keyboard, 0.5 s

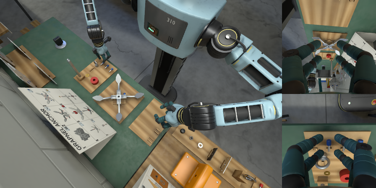R -231 795 595, -1 100 0, 76 1 -65, 20, tips 19 -18 131, 19 18 131, -19 19 131, -19 -19 131. L 111 605 157, -38 89 27, -58 0 -81, 30, tips 18 23 131, 19 -23 131, -19 -24 131, -19 23 131. Base. Camera 843, 3 92 38, 100 -3 0

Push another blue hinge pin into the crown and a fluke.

R> d4 f27 w4
